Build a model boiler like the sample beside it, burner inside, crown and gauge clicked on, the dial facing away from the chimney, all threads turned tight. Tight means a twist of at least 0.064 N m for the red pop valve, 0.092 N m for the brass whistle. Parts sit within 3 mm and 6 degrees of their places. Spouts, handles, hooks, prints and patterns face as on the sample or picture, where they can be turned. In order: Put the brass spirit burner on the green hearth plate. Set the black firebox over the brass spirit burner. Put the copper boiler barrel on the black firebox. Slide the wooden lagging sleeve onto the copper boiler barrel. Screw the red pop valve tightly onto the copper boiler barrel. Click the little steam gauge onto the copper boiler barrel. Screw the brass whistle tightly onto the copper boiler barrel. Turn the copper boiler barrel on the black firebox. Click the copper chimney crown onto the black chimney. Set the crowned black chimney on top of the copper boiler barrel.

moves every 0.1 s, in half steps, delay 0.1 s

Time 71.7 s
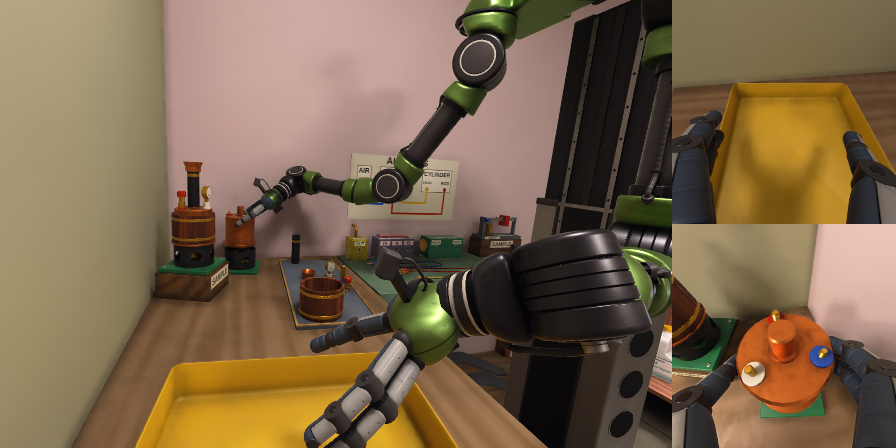C510 R426549514422562489487501599085t500450645i512552646m488552647e543512497 L500553324419558491491503600126t500575645i512426647m488426647e615526366

hold
hold
R506502499502500501500
R507512496
R507518496
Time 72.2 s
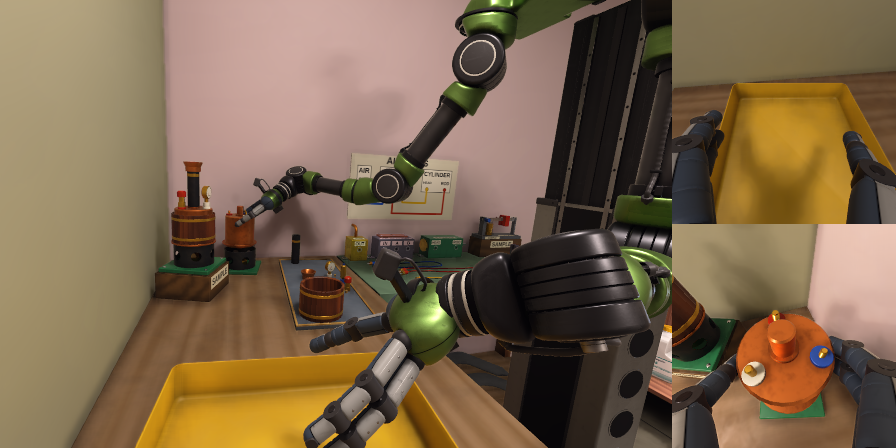C510 R425549514422561489487500599085t500450645i512552646m488552647e543512497 L500553324419558491491503600126t500575645i512426647m488426647e615526366

R505516497
R504514499
R504510499
hold
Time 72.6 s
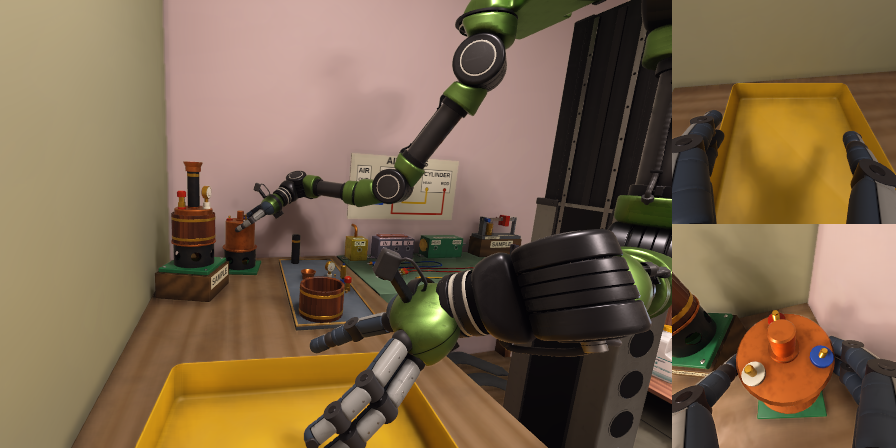C510 R426553514422561490487500599085t500450645i512552646m488552647e543512496 L500553324419558491491503600126t500575645i512426647m488426647e615526366

R506498499
hold
hold
hold
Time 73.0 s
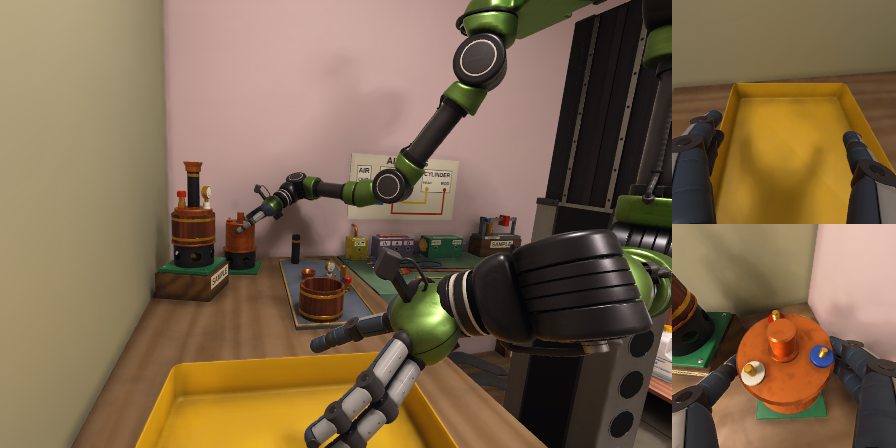C510 R426554514422561490487500599085t500450645i512552646m488552647e543512496 L500553324419558491491503600126t500575645i512426647m488426647e615526366

R501498498t500518499i500484500m500485500
R501496498500498500500t500506500i500495500m500495500
Rt500499500i500501500m500501500
Rt500498500i500502500m500502500
R504496499502506500500t500497500i500503500m500503500
R503496497502514500500t500496500i500504500m500504500
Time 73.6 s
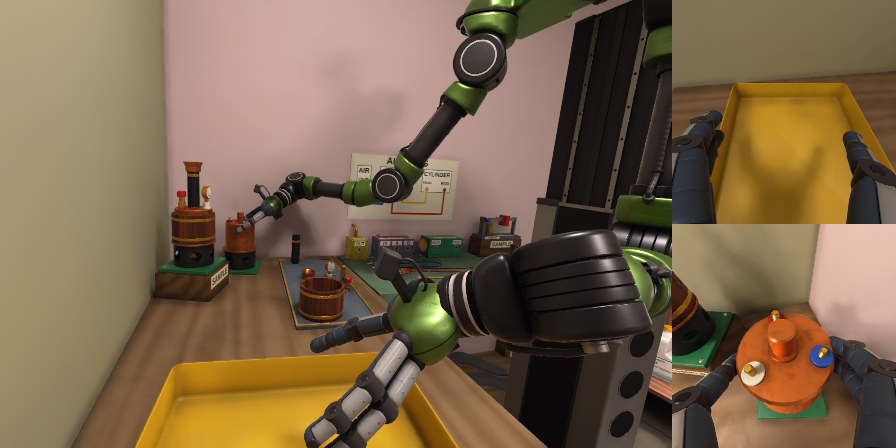C510 R426554514422561489486500599088t500448645i512553646m488554647e543512497 L500553324419558491491503600126t500575645i512426647m488426647e615526366

R503496495500526500500t500487500i500510500m500510500
R503494493500536500500t500490500i500507500m500507500
R503496493500542500500t500493500m500504500
R503494493500546500500
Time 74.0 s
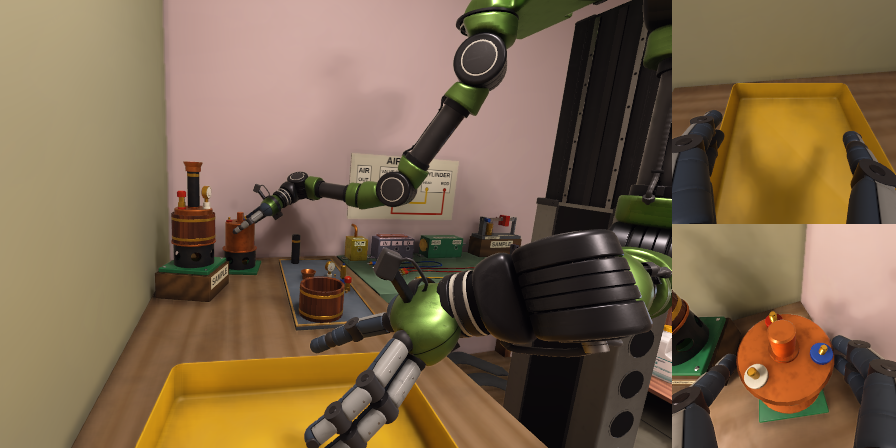C510 R426554514421562499498499600106t500438645i512561647m488562647e547515493 L500553324419558491491503600126t500575645i512426647m488426647e615526366

R503496493500546500500
R501496494500546502500
R501498494500546502500
R501498496500546502500
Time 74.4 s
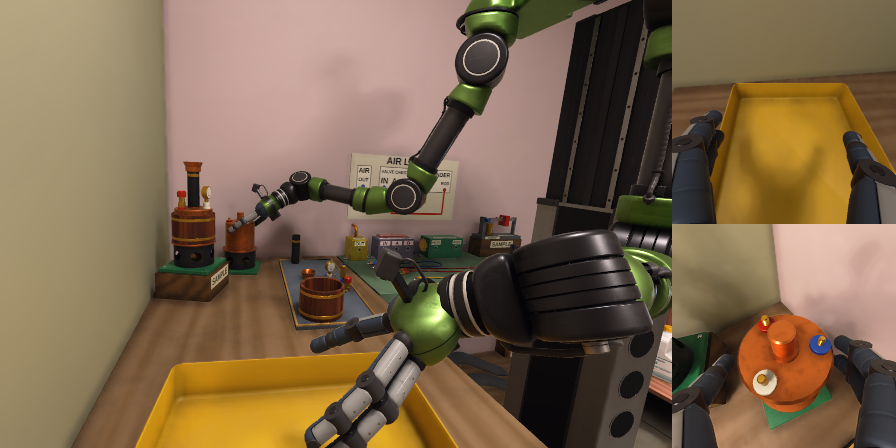C510 R426553514424562520525499597108t500437645i512562647m488562647e552519487 L500553324419558491491503600126t500575645i512426647m488426647e615526366

R501498494500544502500
R501498494500544500500
R499500494500544500500
R499500496500544502500t500505500i500496500m500496500
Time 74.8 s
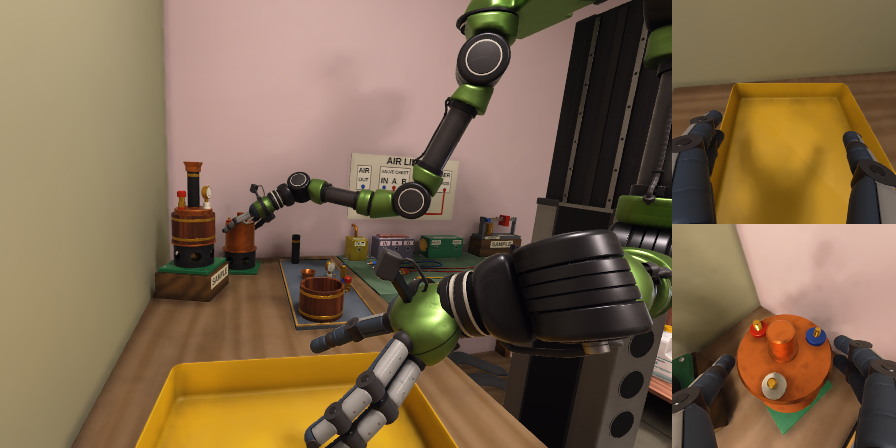C510 R426554513432562539549499587108t500437645i512562647m488562647e555520482 L500553324419558491491503600126t500575645i512426647m488426647e615526366

R499500496500536502500t500506500i500495500m500495500
R501498496500526502500t500506500i500495500
R501498498t500506500i500495500m500495500
Rt500506500i500495500m500495500
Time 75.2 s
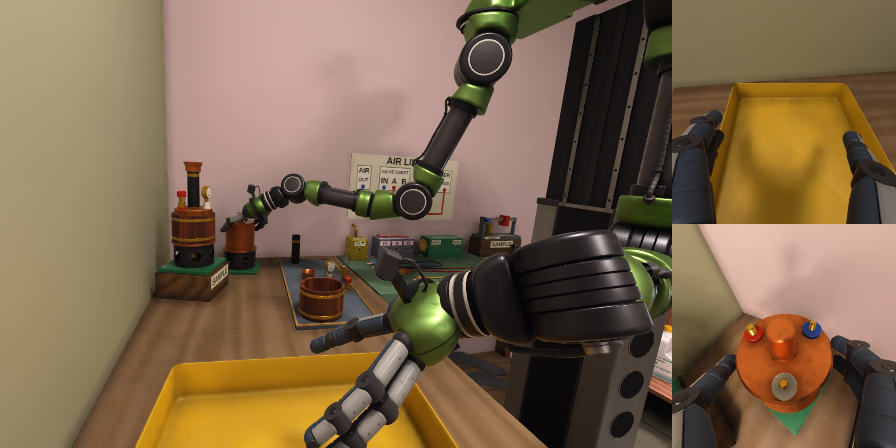C510 R425554513442562553567499574099t500442645i512558646m488558647e554520479 L500553324419558491491503600126t500575645i512426647m488426647e615526366

R502498500500502500500t500506500i500495500m500495500
Rt500506500i500494500m500495500
Rt500501500i500494500m500495500
Ri500499500m500495500
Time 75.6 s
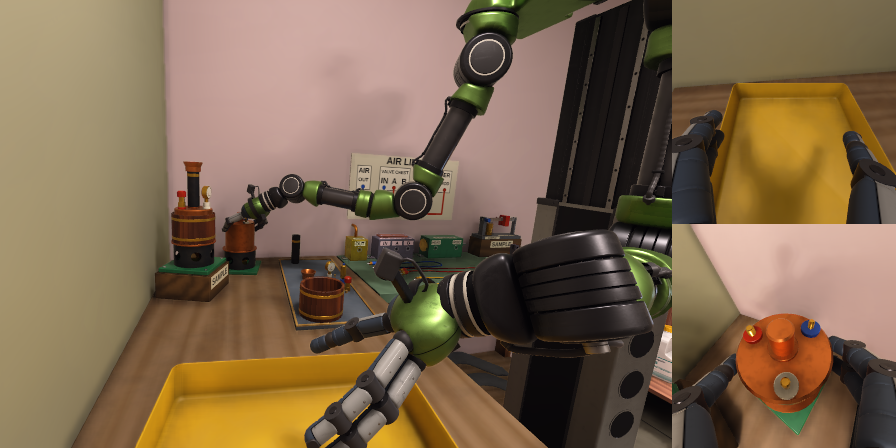C510 R425554513443562555569500572089t500447645i512553646m488553647e554520479 L500553324419557491491503600126t500575645i512426647m488426647e615526366

Rt500507501i500496501m500496501
Rt500517500i500489501m500491501
Rt500526498i500482500m500484500
Rt500526498i500480500m500482500
R502498501500496500500i500479499m500481499
R505496503500490500500m500480499
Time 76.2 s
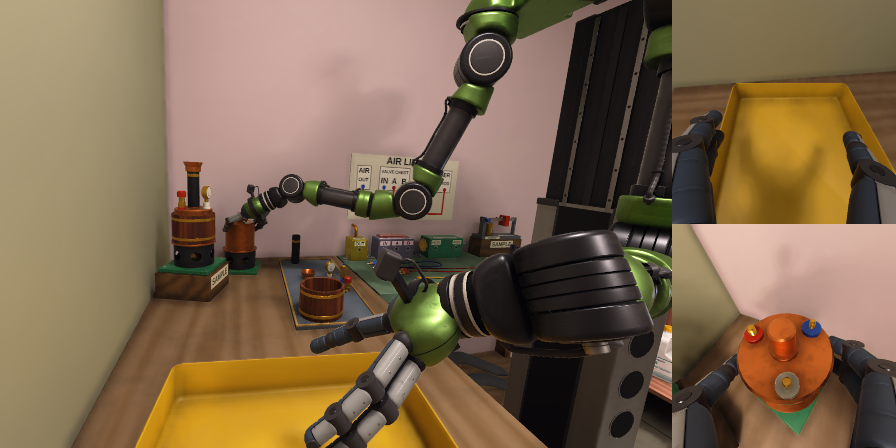C510 R425554513443562555569499572085t500450645i512552647m488552647e554520479 L500553324419558491491503600126t500575645i512426647m488426647e615526366

R505494503500480500500
R505492505500468500500
R505490505500460500500
R505490505500454502500
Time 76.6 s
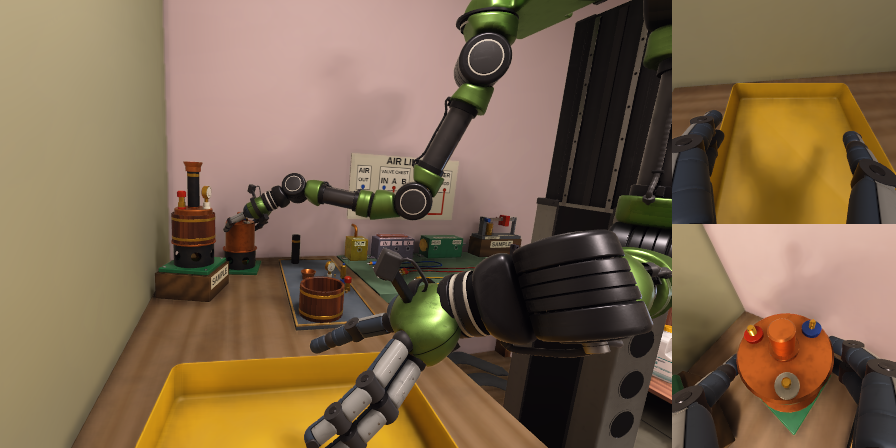C510 R425554513439562549562499579085t500450645i512552647m488551647e555521480 L500553324419558491491503600126t500575645i512426647m488426647e615526366

R503490505500452502500
R503490505500452502500
R503490505500454502500
R503490503500454502500
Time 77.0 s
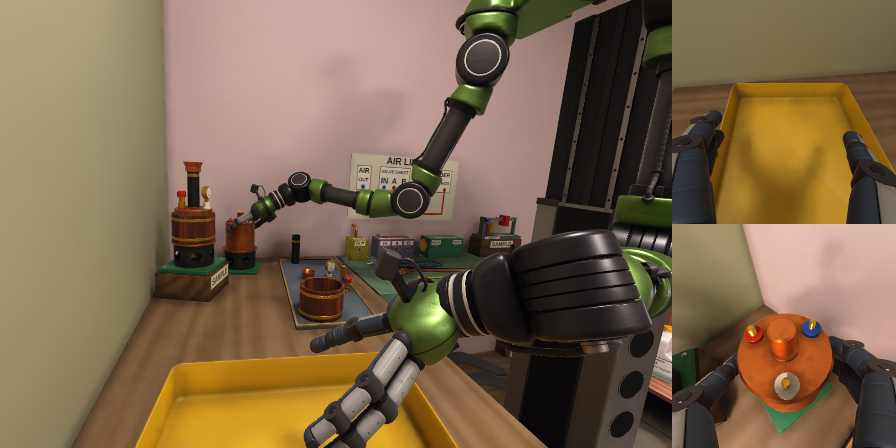C510 R426554514428562530538499592085t500450645i512552647m488551647e555520484 L500553324419558491491503600126t500575645i512426647m488426647e615526366

R505490503500454502500
R503490503500452500500
R503494505500452500500
R503496505500454500500
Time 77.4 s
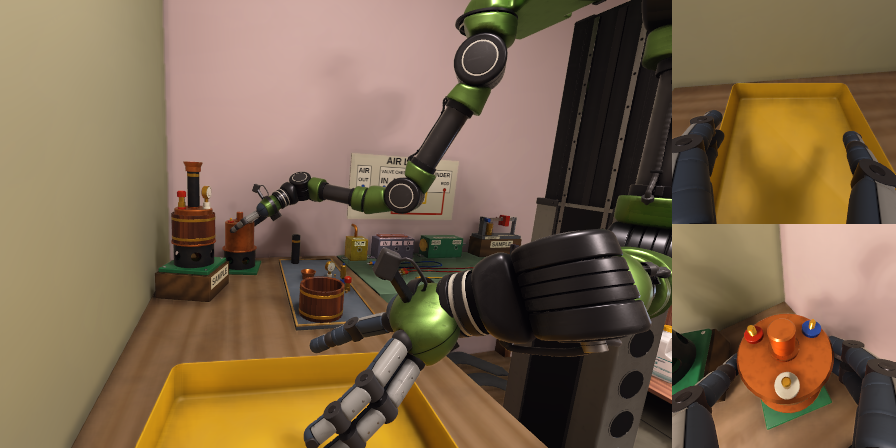C510 R426554514422562510512500599085t500450645i512552647m488551647e550517490 L500553324419558491491503600126t500575645i512426647m488426647e615526366

R505498503500460502500
R505500503500468502500
R502498501500478500500
R502498500
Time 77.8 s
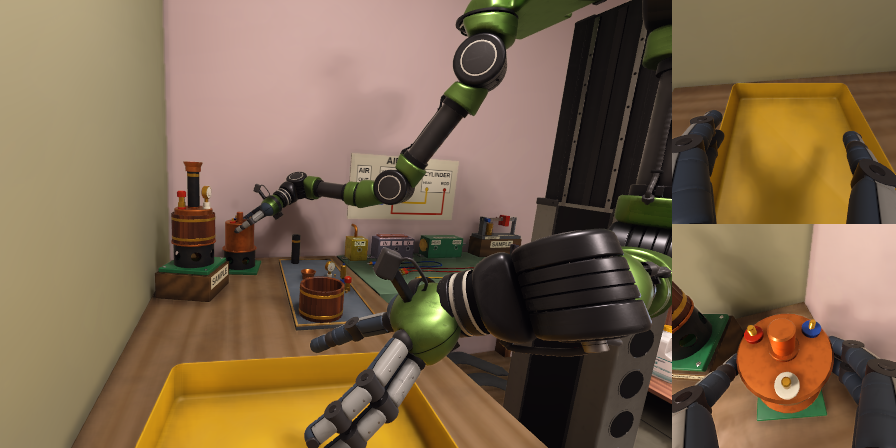C510 R426554514422561491488499599085t500450645i512552647m488551647e544512496 L500552324419557491491503600126t500575645i512426647m488426647e615526366

hold
hold
hold
Rt500513500i500490500m500490500
Rt500499500i500499500m500500501
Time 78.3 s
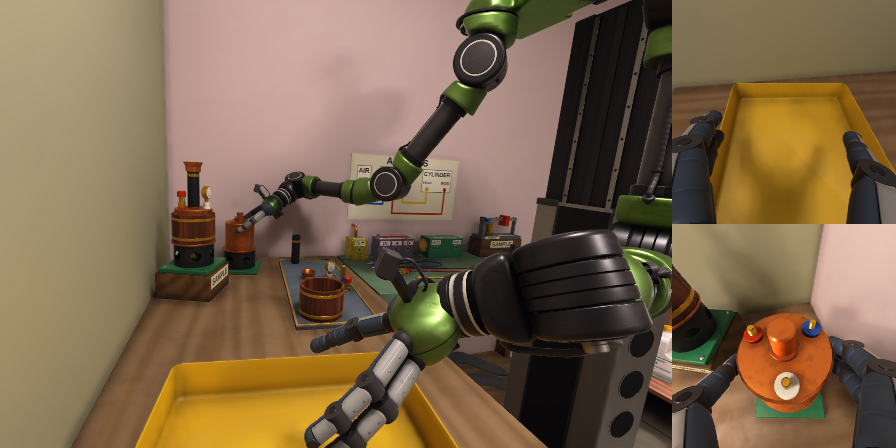C510 R426554514422562487483500598086t500449645i512552646m488552647e542511498 L500553324419558491491503600126t500575645i512426647m488426647e615526366

R502498500500498500500t500498500i500501500m500501500
R504496499t500497500i500503500m500503500
R516488500t500497500i500504500m500503500
R531474503500502500500t500491500i500508500m500508500
R555452506t500490500i500508500m500508500
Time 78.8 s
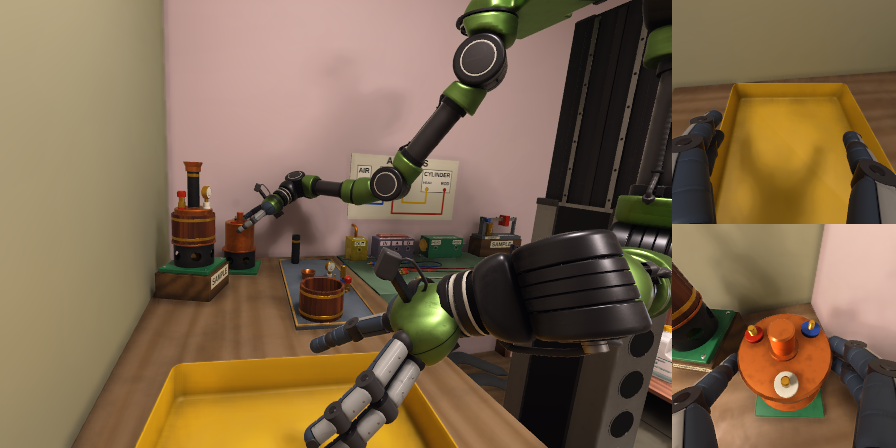C510 R427553515423562486482499598092t500445645i512556646m488555647e542511498 L500553324419558491491503600126t500575645i512426647m488426647e615526366

R567430507t500496500i500501500m500502499
R552406492502500500500t500492500i500506500m500507499
R523394468501500498500t500492500i500507500m500508500
R496408429i500508500
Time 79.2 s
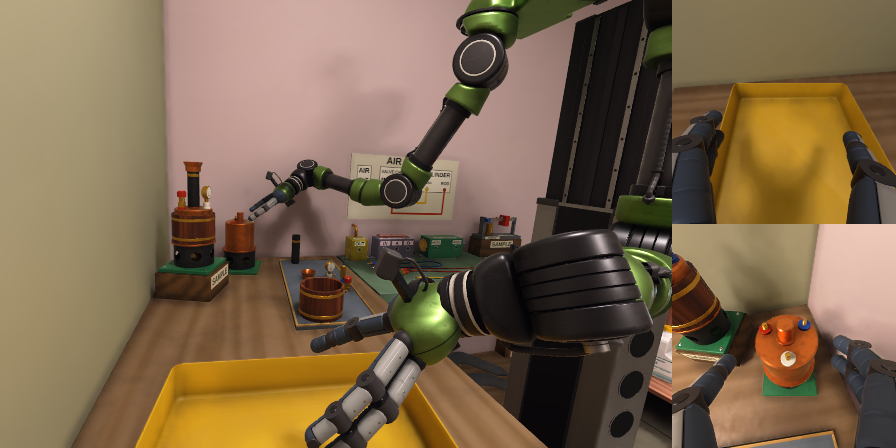C510 R436538514423562487483499599113t500434645i512565647m488564646e549516495 L501552324419557491491503600126t500575645i512426647m488426647e615526366

R484436397501500498500
R495472376501500498500m500501500
R519498370
R548516374
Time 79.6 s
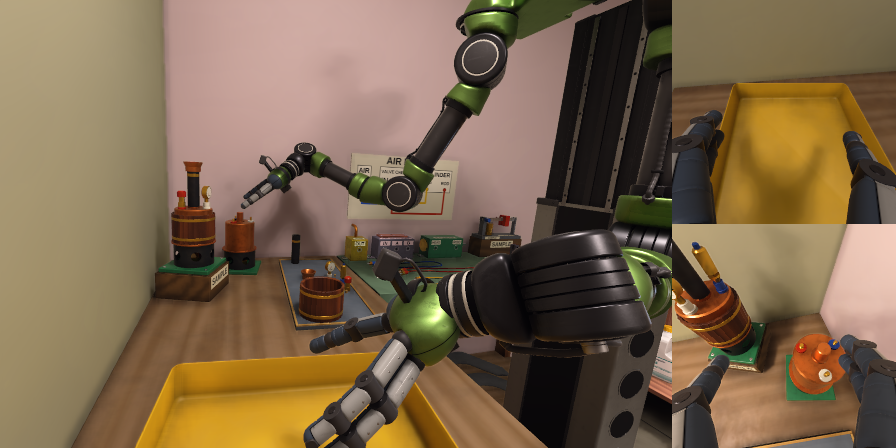C510 R434531498424564488483498599121t500430645i512569646m488568647e549517490 L500553324419558491491503600126t500575645i512426647m488426647e615526366

R569526383500502500500
R585532392
R594534400
R602536408500500500500
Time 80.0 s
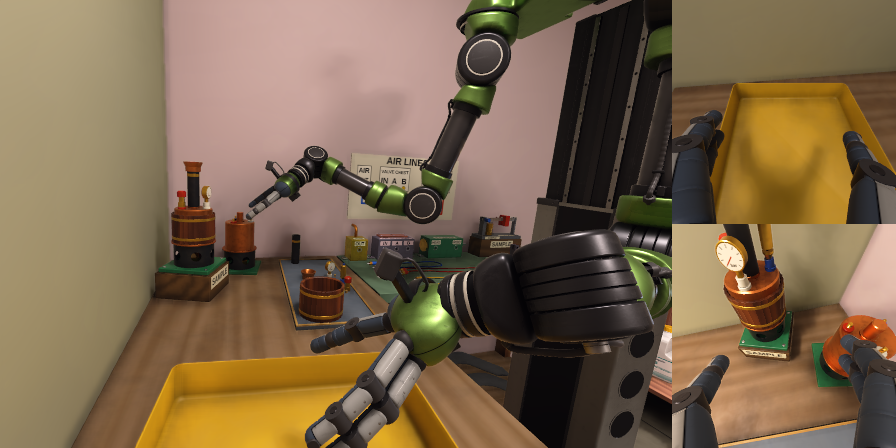C510 R445536478424564489484498599121t500430645i512569646m488568647e562523480 L501552324419557491491503600126t500575645i512426647m488426647e615526366

R605538416
R611538420
R616538425
R619538429
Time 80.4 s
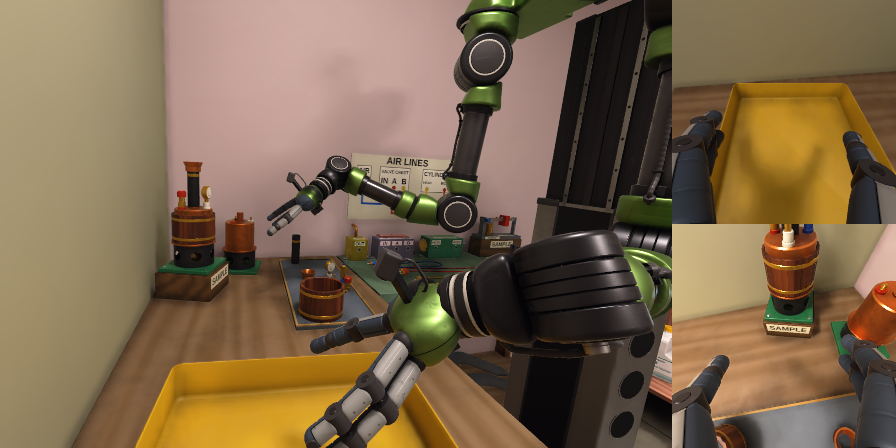C510 R463542464424564490485498599121t500430645i512569646m488568647e582526474 L500553324419558491491503600126t500575645i512426647m488426647e615526366

R620538433
R621538437499498502500
R622540441
R622542442499500502500
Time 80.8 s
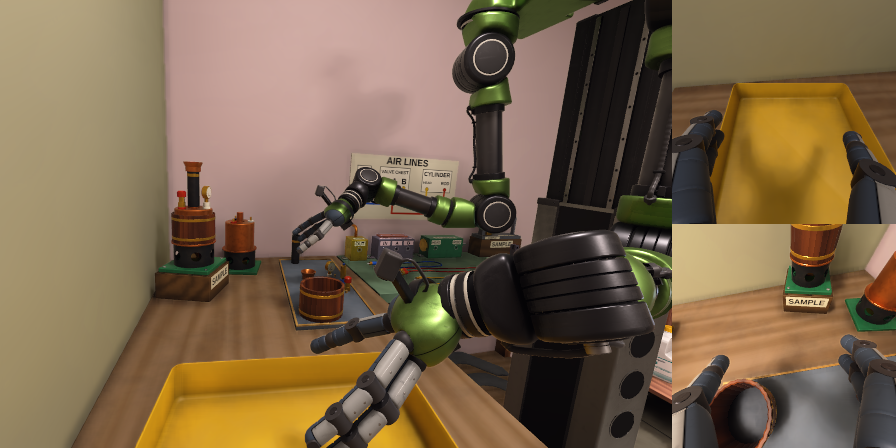C510 R485550451424564489484498599121t500430645i512569646m488568647e611523472 L501553324419557491491503600126t500575645i512426647m488426647e615526366

R623542444497500503500
R617544448
R604544455497498503500
R578542465
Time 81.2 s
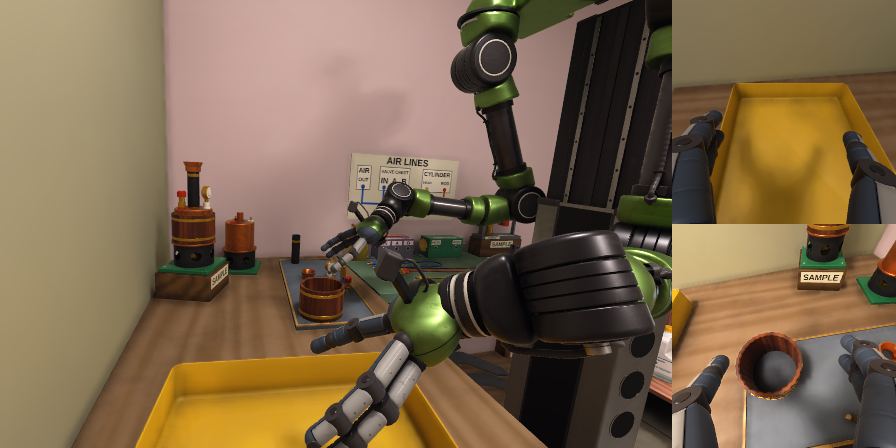C510 R503556443423563489485499599121t500430645i512569646m488568647e626518477 L501553324419557491491503600126t500575645i512426647m488426647e614526365

R550536476
R524524488
hold
hold
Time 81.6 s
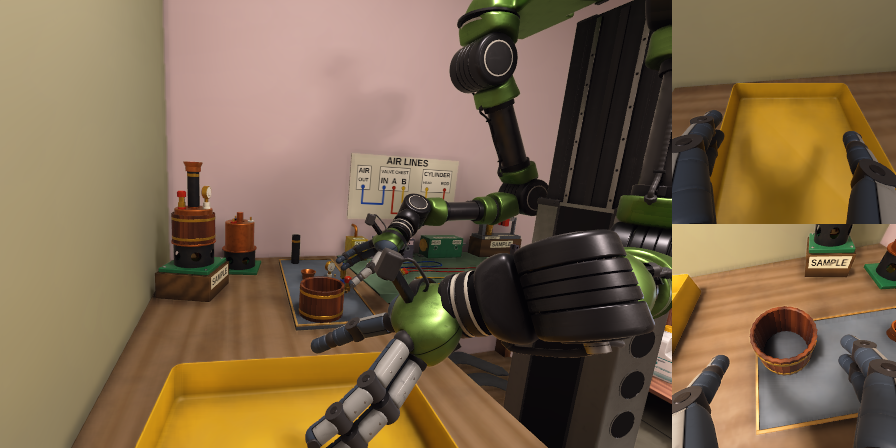C510 R511562439422562488484499599121t500430645i512569646m488568647e633513485 L501552324419557491491503600126t500575645i512426647m488426647e614526365

R502500500
hold
hold
R489506498
R476516495499500502500
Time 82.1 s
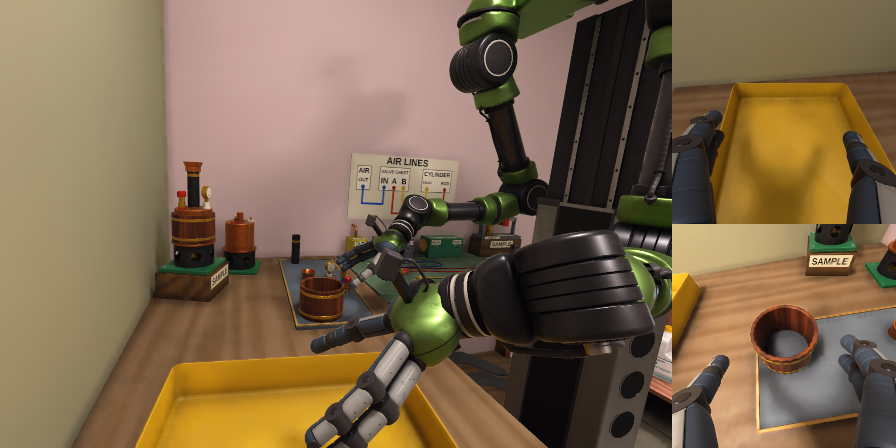C510 R511562439422562488484499599121t500430645i512569646m488568647e634513485 L501553324419557491491503600126t500575645i512426647m488426647e614526365

R462526495
R453534493
R451536493
R453534493t500505500i500495500m500496500
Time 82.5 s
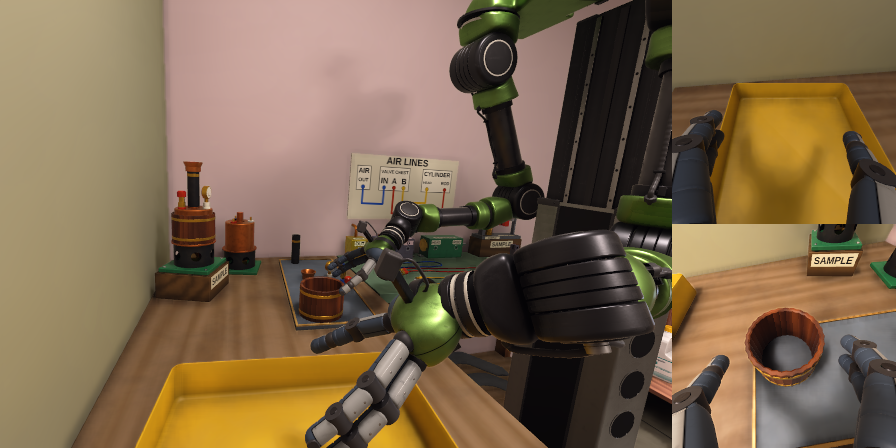C510 R505567438422561487484500599121t500430645i512569646m488568647e629516483 L501553324419557491491503600126t500575645i512426647m488426647e614526365

R462530495t500506500m500495500
R470524497t500506500i500495500
R481514498t500506500i500495500m500496500
Rt500506500i500495500m500496500
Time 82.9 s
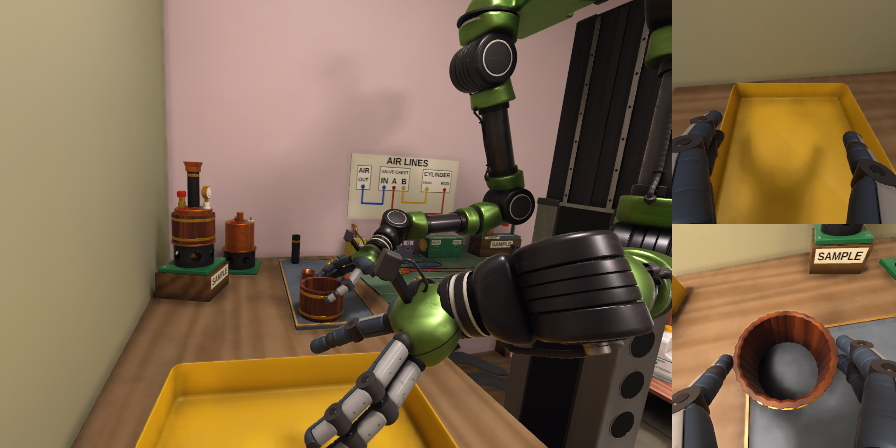C510 R498572436422561487484500599110t500436645i512563647m488563647e621520481 L500553324419558491491503600126t500575645i512426647m488426647e614526365

Rt500506500i500495500m500495500
Rt500506500i500495500m500495500
Rt500502500i500499500m500499500
Rt500508501i500494501m500495501
Rt500515502i500489502m500490502
Rt500520502i500485502m500486502
R502500501t500519501
Rt500519500i500483501m500484501
R502492501
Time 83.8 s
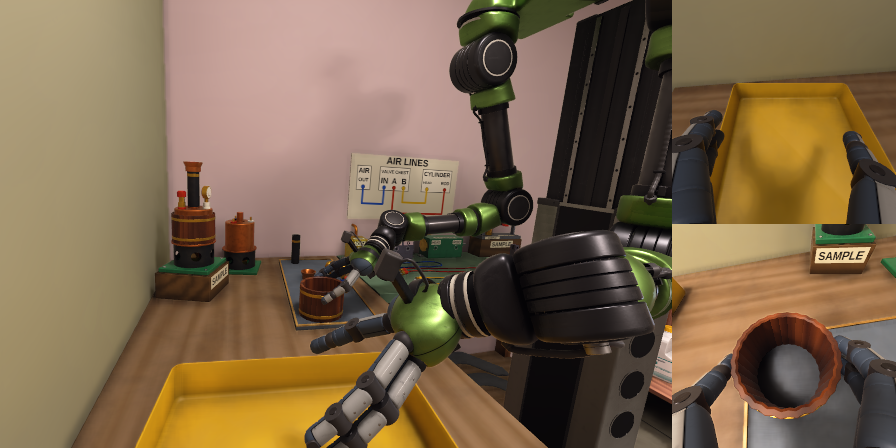C510 R497572436422561487484500599100t500443645i512560647m488560647e620520480 L501553324419557491491503600126t500575645i512426647m488426647e614526365

R502474501
R496448507500502500500
R484422518
R467406536500504500500
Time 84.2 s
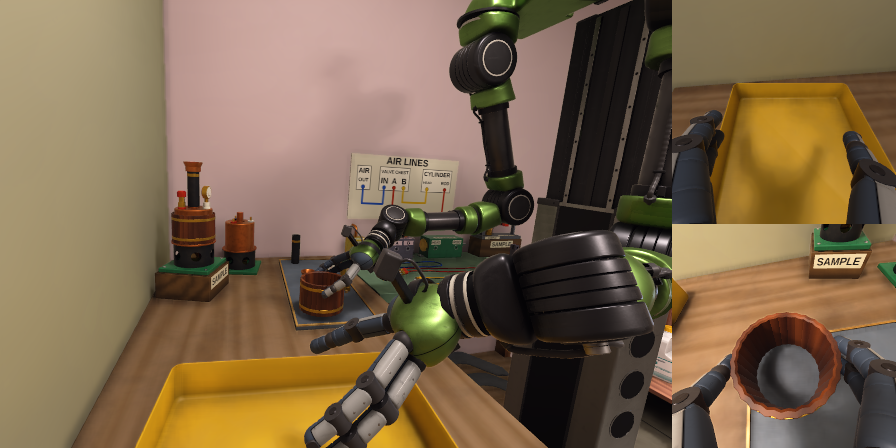C510 R497567437422561488484500599100t500442645i512559647m488559647e620520480 L500553324419558491491503600126t500575645i512426647m488426647e614526365

R451400555500504500500
R438404570500506500500
R429412581500506500500
R424420586500506500500
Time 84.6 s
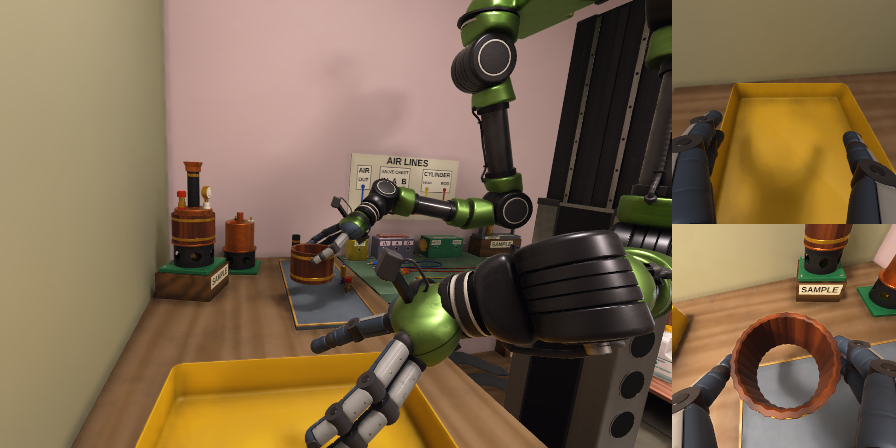C510 R488551446422561489487500599100t500442645i512559647m488559647e617522475 L501553324419557491491503600126t500575645i512426647m488426647e614526365

R420426589500506502500
R419432591500506502500
R419436593500506500500
R418440595502506500500
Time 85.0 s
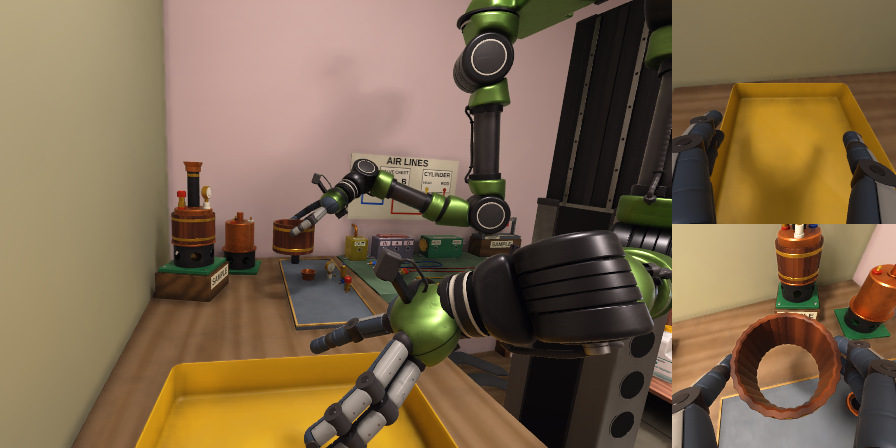C510 R474539461421561491490500599100t500442645i512559647m488559647e602525471 L500553324419558491491503600126t500575645i512426647m488426647e614526365

R416444596502506500500
R414446596
R414450596500506500500
R414454598500506500500
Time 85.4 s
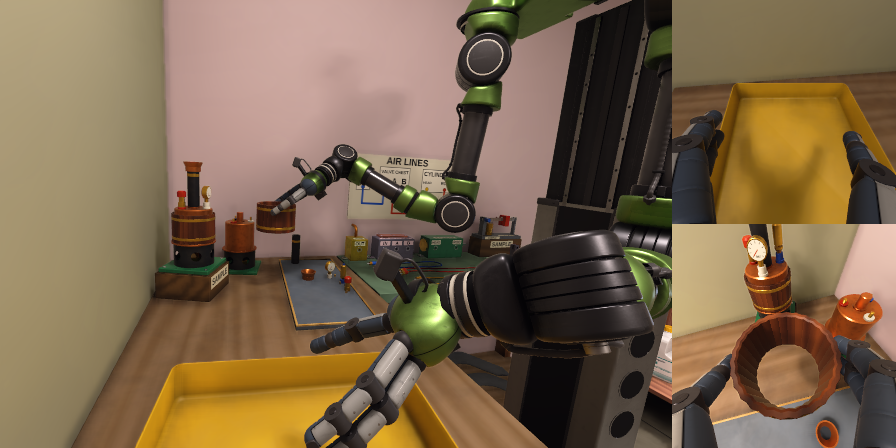C510 R460530477421561494492500600100t500442645i512559647m488559647e582526474 L500553324419558491491503600126t500575645i512426647m488426647e615526366

R414458598500506500500
R412460599500506500500
R410464599500506500500
R410472599502506501500
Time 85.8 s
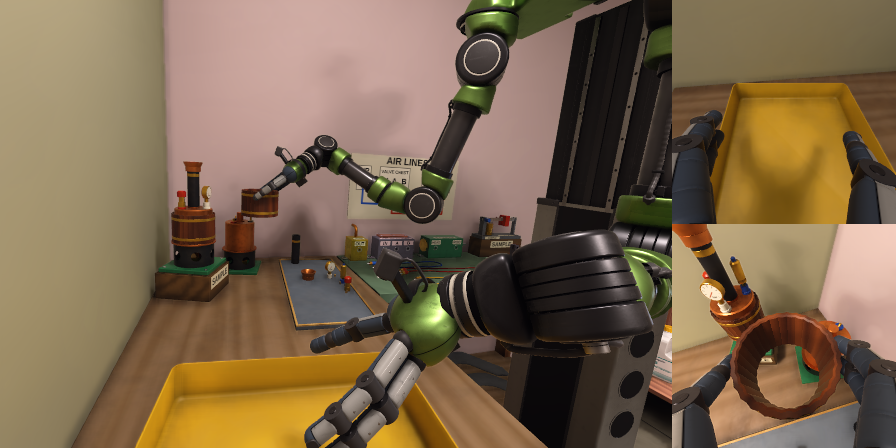C510 R442523496421562496496500600100t500442645i512559647m488559647e559521485 L500553324419558491491503600126t500575645i512426647m488426647e615526366

R410480599502506501500
R420500589
R438524570500504500500
R462542546500504500500
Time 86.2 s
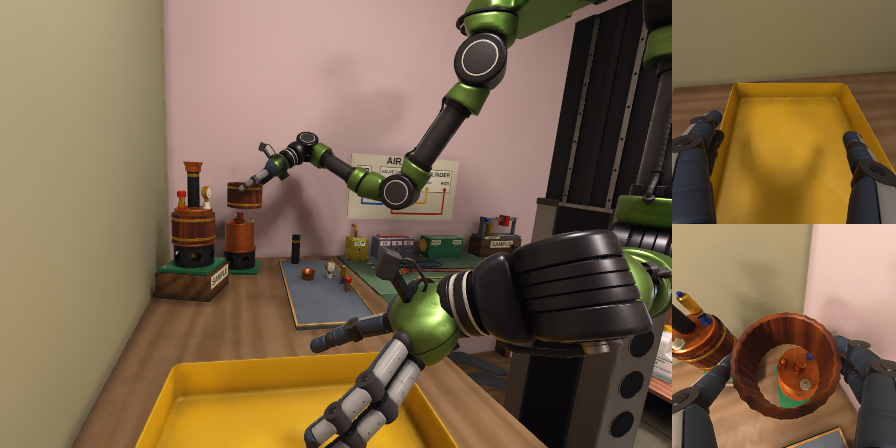C510 R429522510421561499498500600100t500442645i512559647m488559647e548516492 L500553324419558491491503600126t500575645i512426647m488426647e615526366

R483548523
R496536507
R502520500
hold
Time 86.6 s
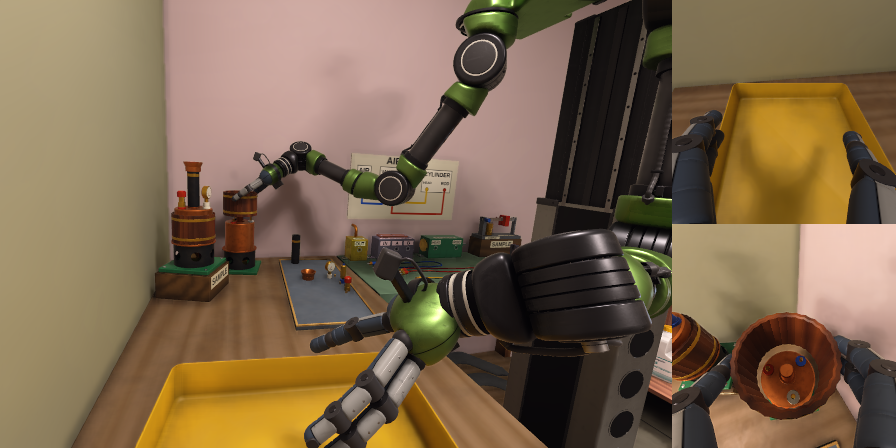C510 R425529514421562500499500600100t500442645i512559647m488559647e544513494 L500552324419558491491503600126t500575645i512426647m488426647e615526366

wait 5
R503496497
hold
R503496497
hold
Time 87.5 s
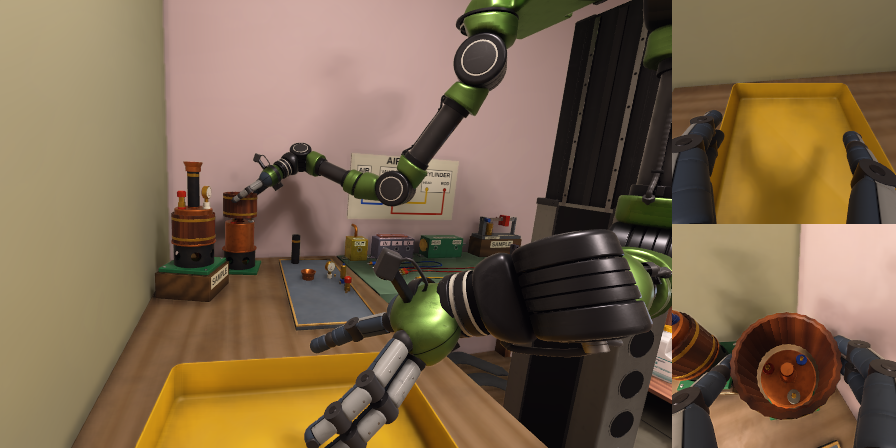C510 R425530514421561500500500600100t500442645i512559647m488559647e545514494 L500553324419558491491503600126t500575645i512426647m488426647e615526366

hold
R504508499
R502520500
R502528500
R501528498
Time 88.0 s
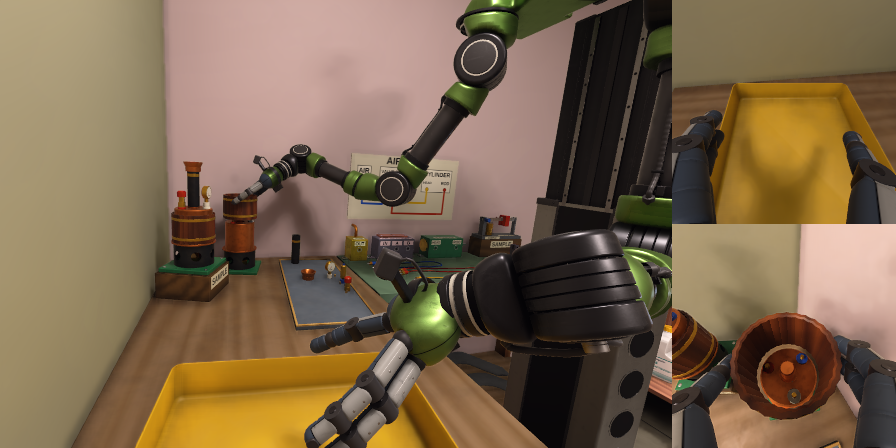C510 R425532514421561500500500600100t500442645i512559647m488559647e545514494 L500553324419558491491503600126t500575645i512426647m488426647e615526366

R503528497
R503530497
R504542499
R502554500
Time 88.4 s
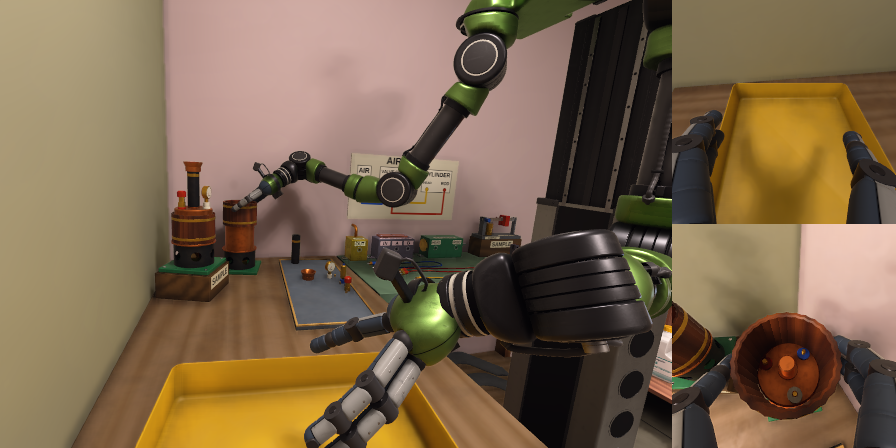C510 R425537514421561500500500600100t500442645i512559647m488559647e546514493 L500553324419558491491503600126t500575645i512426647m488426647e615526366

R502566500
R502570500
R504564499
R504554499
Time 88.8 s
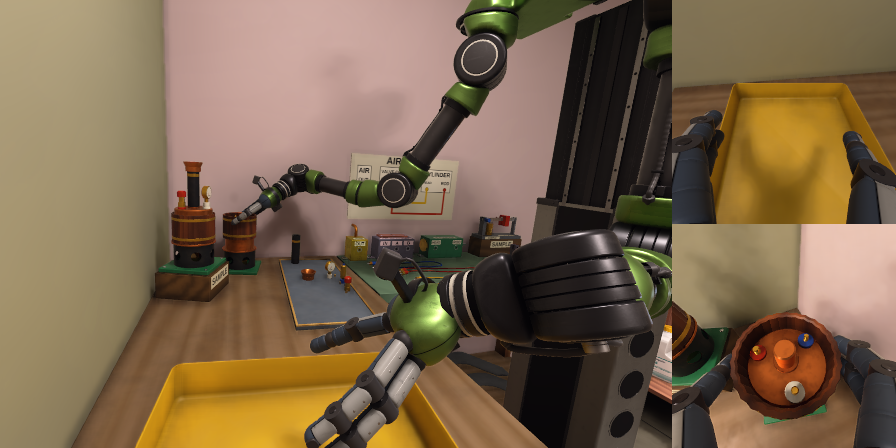C510 R425549514421561500499500600100t500442645i512559647m488559647e546515493 L500553324419558491491503600126t500575645i512426647m488426647e615526366

R504540499
R502528500
hold
hold
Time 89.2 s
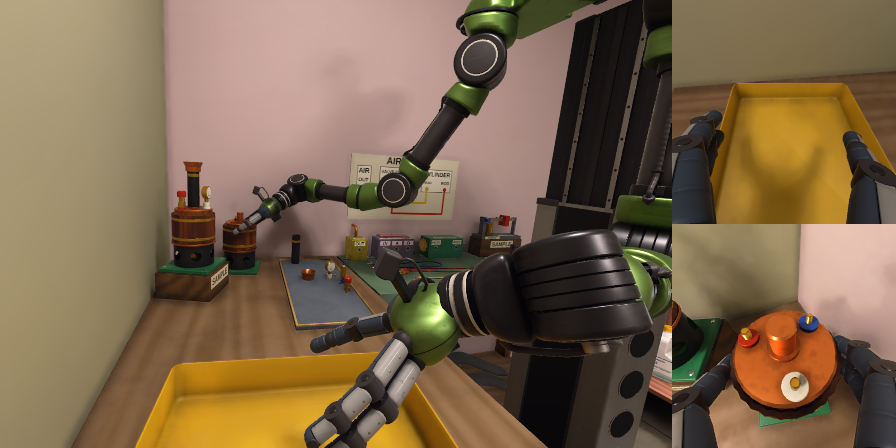C510 R425556514421561500500500600100t500442645i512559647m488559647e546515493 L500552324419558491491503600126t500575645i512426647m488426647e615526366

hold
R504498499
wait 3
Rt500515501i500488501m500489501
R504496499t500505501i500496501m500496501
R516486498t500499500i500501500m500501500
R531474499t500498500i500502500m500502500
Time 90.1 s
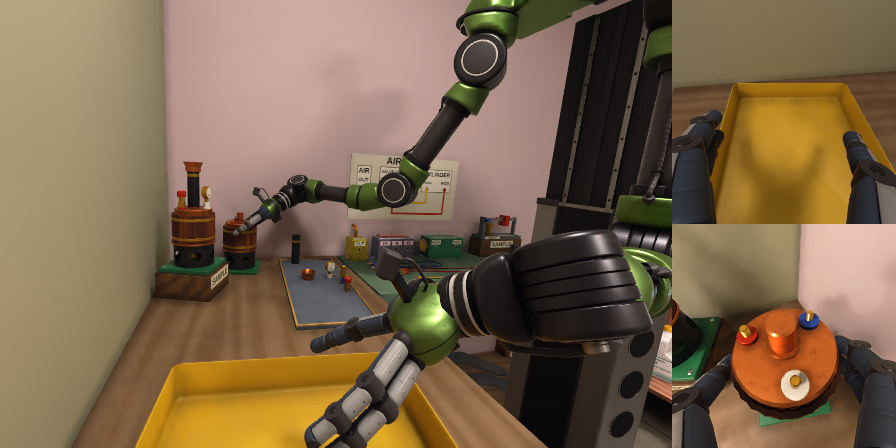C510 R425556514421562500500500600101t500442645i512560646m488560647e546515493 L500553324419558491491503600126t500575645i512426647m488426647e615526366

R555454499500502498500t500497500i500503500m500503500
R577440496499504494500t500505501i500497501m500498501
R598440481496510484500t500512501i500491501m500492501
R611450466492516475500t500519501i500485502m500486502
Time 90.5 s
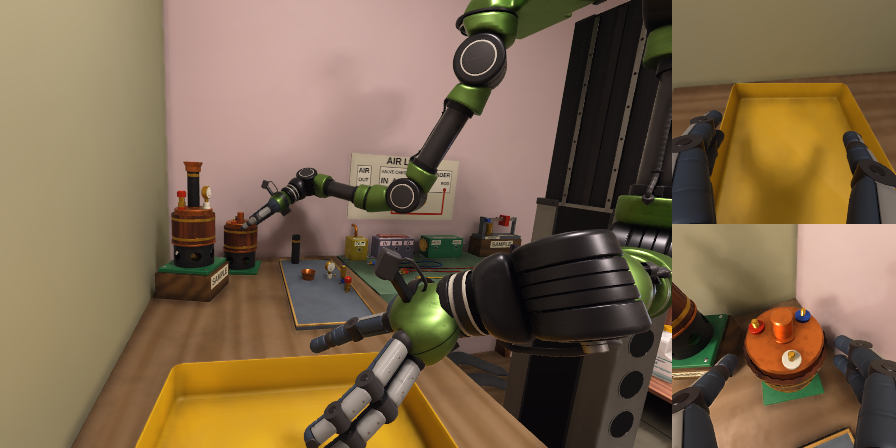C510 R435549514422563501501500600102t500442645i512561647m488561647e553518491 L500552324419558491491503600126t500575645i512426647m488426647e615526366

R618468452490522467500t500505500i500495500m500495500
R620484443487524464500t500507500i500491499m500491499
R623498438487524462500t500511500i500492499m500493499
R623506436487524462500t500511500i500490499m500491499
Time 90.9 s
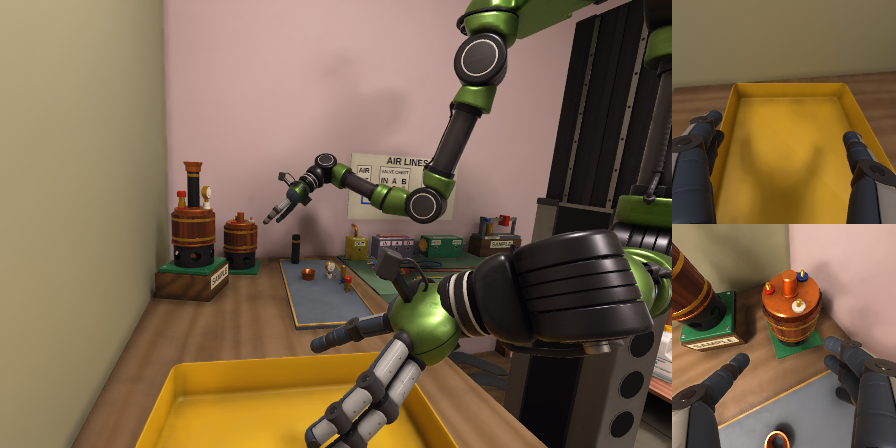C510 R454544506436576505514505599079t500454646i512550647m488550647e566523484 L500553324419557491491503600126t500575645i512426647m488426647e615526366

R622512434487524464500t500511500i500489500m500489500
R620518435487526464500t500512500i500488500m500489500
R618522435487526464500t500511500i500488500m500488500
R617526438489524462500t500506500i500488500m500488500
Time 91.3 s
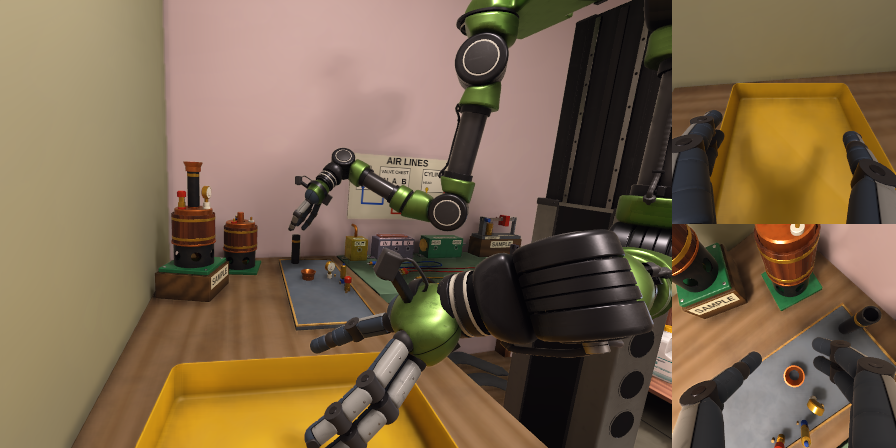C510 R475547495454589508529507595052t500469646i512537647m488538647e579526476 L501553324419557491491503600126t500575645i512426647m488426647e615526366

R616532436489524462500t500504500i500489500m500488500
R614538436487524462500t500507498i500496499m500496499
R611544439487524462500t500513496i500493498m500493498
R605550440487524464500t500502499i500498499m500498499
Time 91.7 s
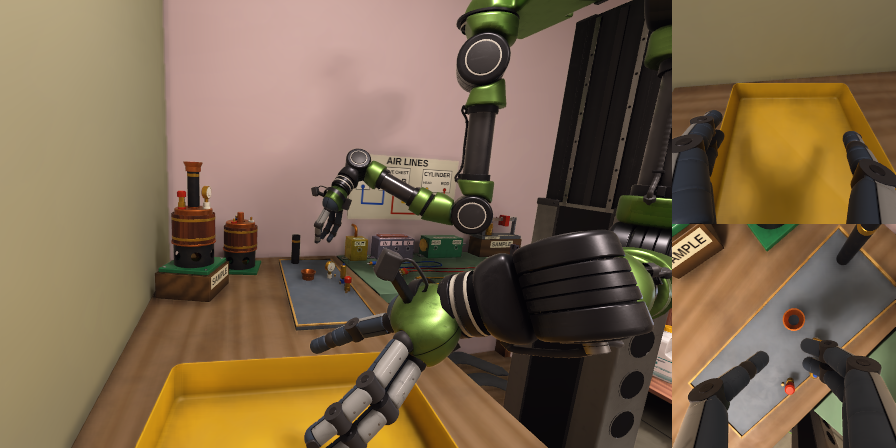C510 R495553484476597506544505590033t500476645i512526646m488528647e592526471 L500553324419558491491503600126t500575645i512426647m488426647e615526366

R593554449490522467500t500496501i500498501m500497501
R574556458491520471500i500500501m500499501
R551550474493514479500
R529542485494510485500m500499500
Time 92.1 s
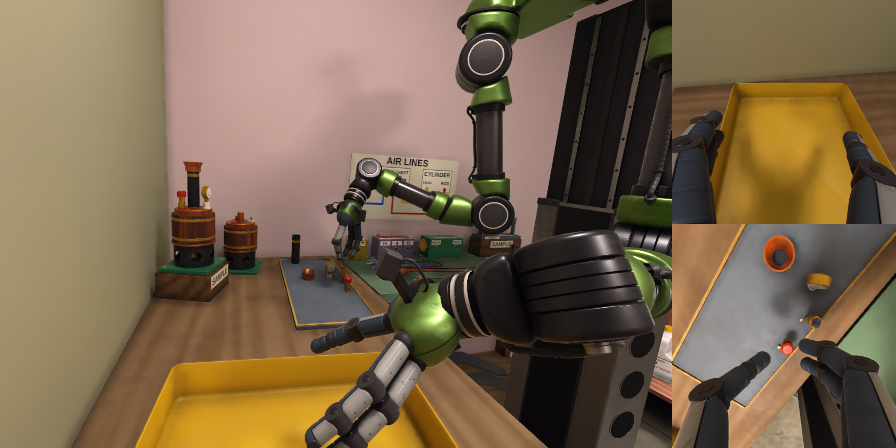C510 R511563475496600502557500582032t500475645i512524646m488525647e605525468 L501553324419557491491503600126t500575645i512426647m488426647e614526366

hold
R506512499
hold
hold
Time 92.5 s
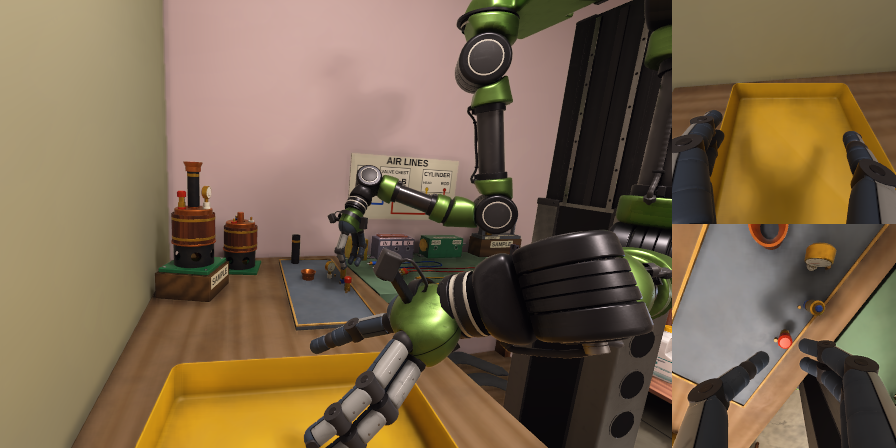C510 R513566474500600501558500581032t500475646i512524646m488524647e606524468 L500553324419558491491503600126t500575645i512426647m488426647e614526365

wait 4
R500500502
R500500502
R500500502
hold
hold
R500512502
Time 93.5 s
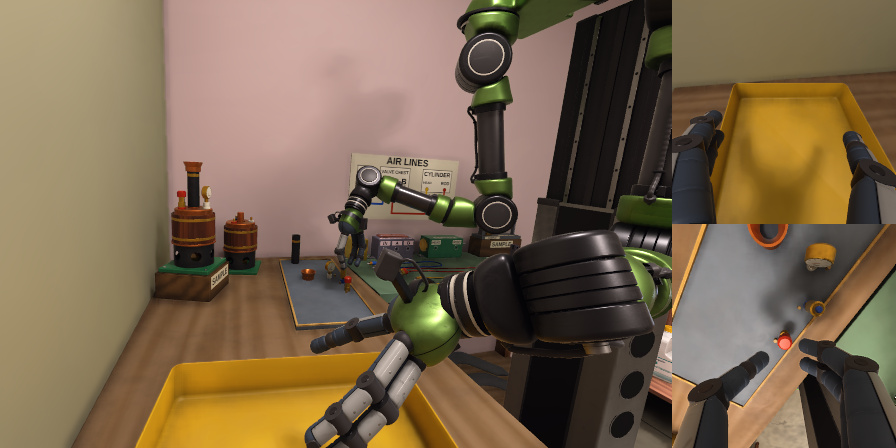C510 R513567475500600501558500581032t500475646i512524646m488524647e606524468 L501553324419557491491503600126t500575645i512426647m488426647e614526366

R500524502
R502540500498500499500
R502546500t500504500i500496500m500496500
R502544500t500505500i500495500m500495500
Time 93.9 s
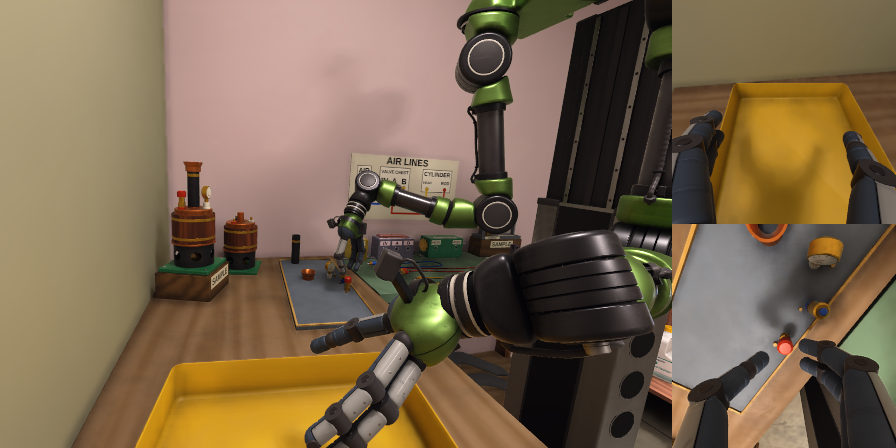C510 R512571475500600500558500581032t500475646i512524646m488524647e606524468 L501553324419558491491503600126t500575645i512426647m488426647e614526366

R502536501t500505500m500495500
R502524501t500505500i500495500m500495500
Rt500505500i500495500m500495500
Rt500505500i500495500m500495500
